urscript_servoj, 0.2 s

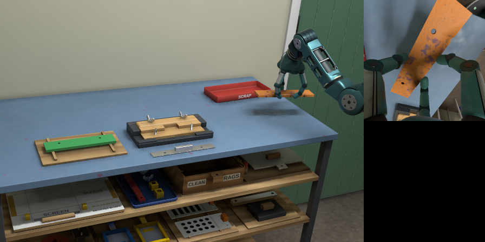R joints 57 32 97 -20 -91 -156, 325 -446 103, 0 -5 -100, -4 100 -5, 59, tips 0 -44 152, 30 17 151, -30 17 151. Torso joints 648. Base. Camera 1011 1190 772, -16 -89 -43, -99 15 7
servoj([0.9867, 0.5655, 1.6844, -0.3568, -1.5808, -2.7286])
rq_move(154)
set_thumb([0.000, -0.044, 0.152])
set_index([0.030, 0.017, 0.151])
set_middle([-0.030, 0.017, 0.151])
set_torso([0.648])
set_base([0.000, 0.000, 0.0000])

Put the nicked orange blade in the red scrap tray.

servoj([0.9915, 0.5654, 1.6859, -0.3534, -1.5806, -2.7315])
rq_move(179)
set_thumb([0.000, -0.026, 0.148])
set_index([0.018, 0.011, 0.147])
set_middle([-0.018, 0.011, 0.148])
set_base([0.055, -0.003, -0.1070])
